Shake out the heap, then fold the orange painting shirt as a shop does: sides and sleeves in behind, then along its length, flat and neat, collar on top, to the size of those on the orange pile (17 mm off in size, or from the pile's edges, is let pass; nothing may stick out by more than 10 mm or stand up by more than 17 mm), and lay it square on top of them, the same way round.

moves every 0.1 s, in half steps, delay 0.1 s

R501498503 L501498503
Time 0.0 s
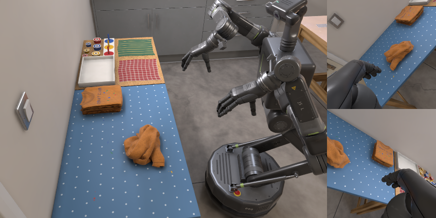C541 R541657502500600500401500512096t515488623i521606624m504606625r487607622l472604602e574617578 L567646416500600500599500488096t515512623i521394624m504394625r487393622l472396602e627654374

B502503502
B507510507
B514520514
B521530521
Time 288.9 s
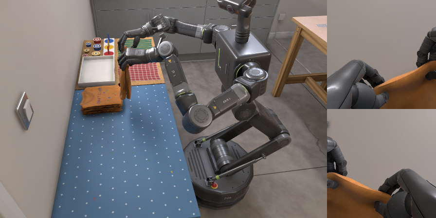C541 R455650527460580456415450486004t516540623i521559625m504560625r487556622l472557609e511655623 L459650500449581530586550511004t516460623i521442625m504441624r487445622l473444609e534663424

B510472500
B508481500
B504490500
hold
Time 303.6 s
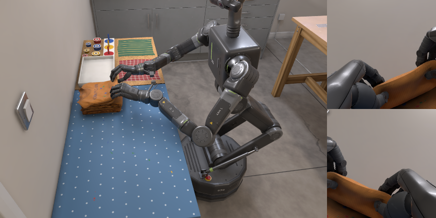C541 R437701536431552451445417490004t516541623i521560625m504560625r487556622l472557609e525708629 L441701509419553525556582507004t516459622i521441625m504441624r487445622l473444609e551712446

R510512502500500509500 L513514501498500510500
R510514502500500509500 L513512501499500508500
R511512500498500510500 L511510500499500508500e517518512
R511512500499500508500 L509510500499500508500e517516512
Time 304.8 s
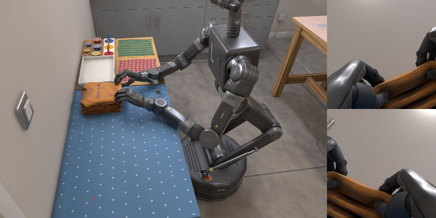C541 R441708536424541450457410491004t517541623i521560626m504560625r487556622l472557609e537720624 L445708510412541524544590505004t517459623i521441625m504441624r487445622l473444609e561722453

hold
R500494500
R500492500
R498492499t500510497i500491497m500497499r500500499l500501500
R498492499t499499500i500498499m500500499r500504499l500505500
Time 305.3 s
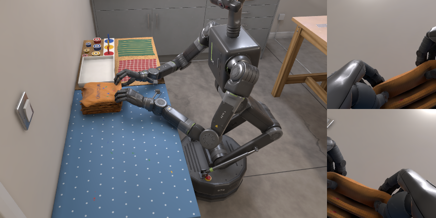C541 R441707536424541450457410491004t517541623i521560626m504560625r487556622l472557609e536719624 L445707510412541524544590505004t517459623i521441625m504441624r487445622l473444609e561722453

R498492499t498491501i500503499m500503500r500507500l500507500
R500492500500502500500t498491501i500502499m500501500r500505500
R500492500t499488501i500506500m500505501r500507500l501507500
R500492500t499493501i500503501m500503501r500503500l501504500
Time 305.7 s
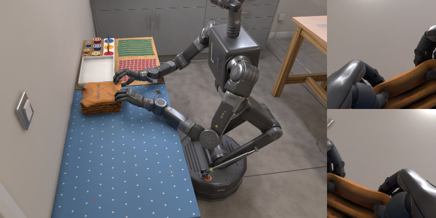C541 R440706536424541450457410491013t515534624i521562625m504562625r487562622l472563609e535719624 L445707510412541524544590505004t517459623i521441625m504441624r487445622l473444609e561722453

R498492499t500493500i500506500m500506500r500507500l500507500
Rt500499500i500502500m500503500r500503500l500503500
R498494499t500495500i500506500m500506500r500507500l500506500
R498492499t500499500i500502500m500502500r500502500l500502500
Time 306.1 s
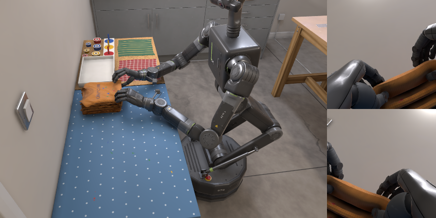C541 R440705536424541450457410492027t515526624i521567625m504567625r487568622l472570609e535718624 L445707510412541524544590505004t517459623i521441625m504441624r487445622l473444609e561722453

R500492500t500494500i500507500m500507500r500506500l500507500
R501492498t500498500i500502500m500502500r500501500l500502500
R499492497t500493500i500507500m500507500r500507500l500507500
R498492499
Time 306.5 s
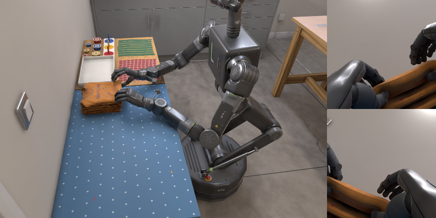C541 R439704536424541450457410492036t515522624i521573625m504573625r487573622l472575609e534718624 L445707510412541524544590505004t517459623i521441625m504441624r487445622l473444609e561722453

hold
R502496501
hold
Rt501498500
hold
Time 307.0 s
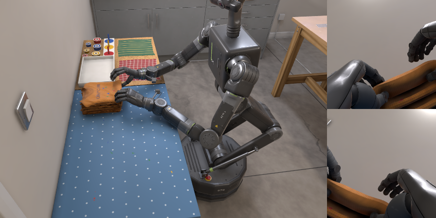C541 R439703536424541450457410492045t515517624i521577625m504577625r487578622l472580609e533717624 L445707510412541524544590505004t517459623i521441625m504441624r487445622l473444609e561722453

R507498503
R513498506
R518500508498500499500t500499500
R520498509
R519498511
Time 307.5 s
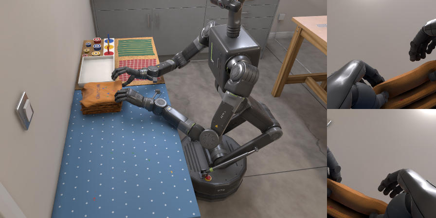C541 R441703537424541450457410492046t516517624i521577625m504577625r487578622l472580609e535718625 L445707510412541524544590505004t517459623i521441625m504441624r487445622l473444609e561722453

R521498512
R526498511
R528496515501500498500
R528494515500500496500e506486531
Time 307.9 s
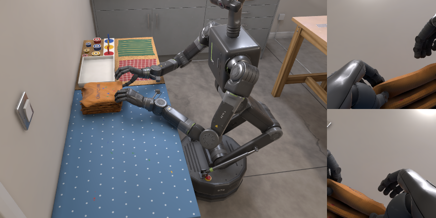C541 R445703539424541450457410492046t515516624i521577625m504577625r487578622l472580609e538718628 L445707510412541524544590505004t517459623i521441625m504441624r487445622l473444609e561722453

R527492514501500494500
R518488513503498493500
R510486511506498492500
R506480511514496489500
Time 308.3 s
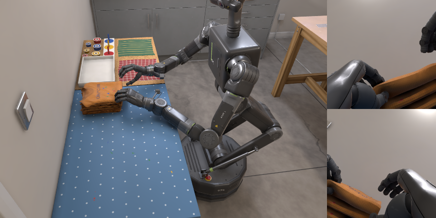C541 R450702543426545450453412491046t515516624i521577625m504577625r487578622l472580609e538715635 L445707510412541524544590505004t517459623i521441625m504441624r487445622l473444609e561722453

R503474512521492487500
R501466512526490485500
R500464509530492483500
R501462507531492479500
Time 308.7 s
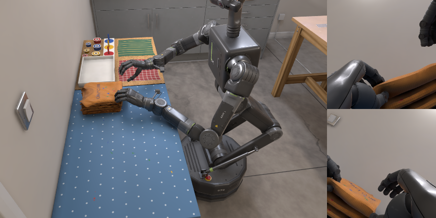C541 R451698545433558454446419478047t515516624i521577625m504577625r487578622l472580609e530701644 L445707510412541524544590505004t517459623i521441625m504441624r487445622l473444609e561722453

R500464504528492477500
R499466502522494475500
R498470499518496475500
R493472497516496474500
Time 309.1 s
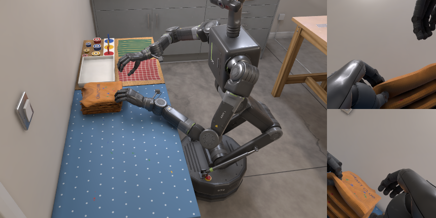C541 R451692547445576464436434460047t515516624i521577625m504577625r487578622l472580609e520682648 L445707510412541524544590505004t517459623i521441625m504441624r487445622l473444609e561722453

R488474497513496475500
R483474494513496475500
R481476494511498474500
R479476493511498476500e470452474
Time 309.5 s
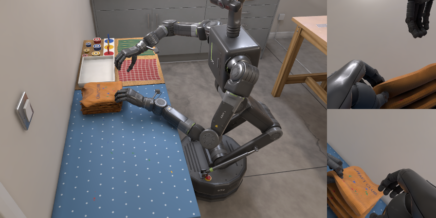C541 R448687547461588472427452451047t515516624i521577625m504577625r487578622l472580609e513670645 L445707510412541524544590505004t517459623i521441625m504441624r487445622l473444609e561722453

R476478494510498478500
R474478495509498480500
R474482495509498480500
R476484494508498482500
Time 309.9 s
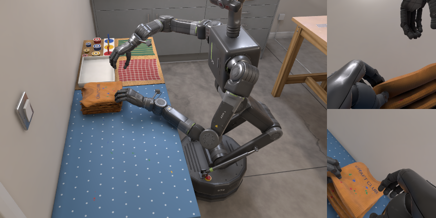C541 R443683546476595478421468447047t515516624i521577625m504577625r487578622l472580609e507661639 L445707510412541524544590505004t517459623i521441625m504441624r487445622l473444609e561722453

R476484494506498481500
R477486496505500485500
R482488496506500487500
R490492498503500493500
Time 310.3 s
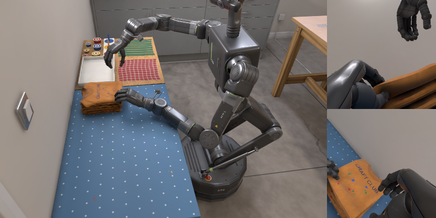C541 R438681545490598483418482445047t515516624i521577625m504577625r487578622l472580609e503657632 L445707510412541524544590505004t517459623i521441625m504441624r487445622l473444609e561722453

hold
R502496501500500500500
hold
hold
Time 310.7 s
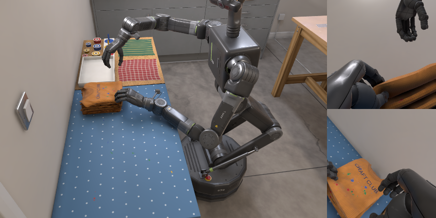C541 R437680545494599485418486445047t515516624i521577625m504577625r487578622l472580609e502655630 L445707510412541524544590505004t517459623i521441625m504441624r487445622l473444609e561722453

hold
hold
R503500499
R501500498
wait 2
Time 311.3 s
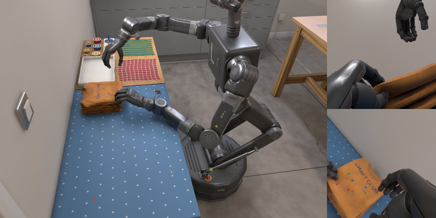C541 R437680545494599485418486445047t515516624i521577625m504577625r487578622l472580609e502656630 L445707510412541524544590505004t517459623i521441625m504441624r487445622l473444609e561722453

hold
L500496500
L500492500
L500492500t500491496i500508497m500503499r501499500l500498500
L498492499t499501500i500502499m500499500r501495500l500494500
L498492499t498509502i500497500m500497501r500492500l499492500
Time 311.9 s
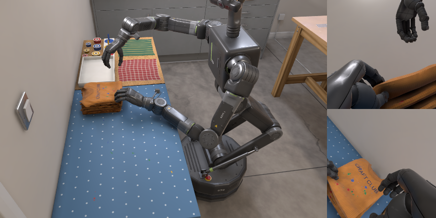C541 R437680545494599485418486445047t515516624i521577625m504577625r487578622l472580609e501656630 L445707510412541524544590505004t517459623i521441625m504441625r487445622l473444609e560721453

L500492500t498509502l500494500
L500492500t499513501i500493500m500494500r500493500l500493500
L500492500t499507500i500498500m500498500r500498500l501497500
L498492499t500507500i500494500m500494500r500494500l500493500
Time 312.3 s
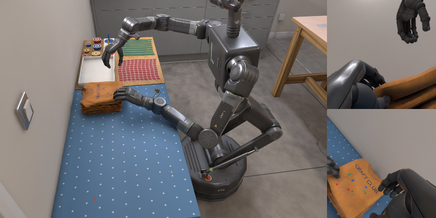C541 R437680545494599485418486445047t515516624i521577625m504577625r487578622l472580609e501656630 L444706510412541524544590505017t515469625i521437625m504437625r487437622l472436610e559721453

L499494497499500502500t500501500i500498500m500498500r500497500l500497500
L501494498t500505500i500493500m500494500r500493500l500493500
L500494500t500501500i500498500m500498500r500498500l500498500
L500492500t500506500i500493500m500493500r500493500l500493500
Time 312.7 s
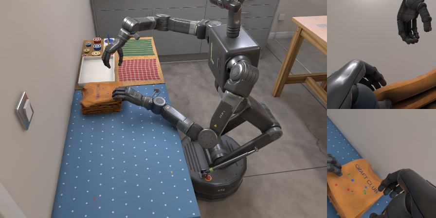C541 R437680545494599485418486445047t515516624i521577625m504577625r487578622l472580609e501656630 L444705509412541524543590505028t515475624i521432625m504432625r487432622l472430610e559721452

L498492499t500502500i500498500m500498500r500498499l500498500
L498492499t500507500i500493500m500493500r500493499l500493500
L498492499
Lr500496500
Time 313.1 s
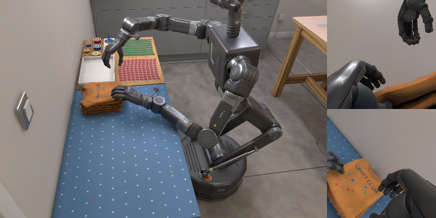C541 R437680545494599485418486445047t515516624i521577625m504577625r487578622l472580609e501656630 L443704509412541524543590505038t515479624i521427625m504427625r487426621l472425610e558720452

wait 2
Lt501502500
L504498500
L510498498t501502500
L514500498
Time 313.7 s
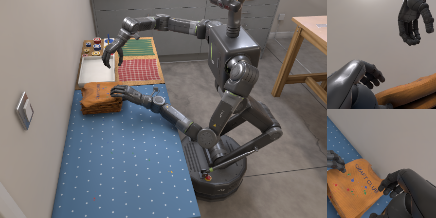C541 R437680545494599485418486445047t515516624i521577625m504577625r487578622l472580609e501656630 L443703509412541524543590505046t515483624i521423625m504423625r487422621l472421610e558720452

L520498496t500502500
L520498496
L522498495
L524498495
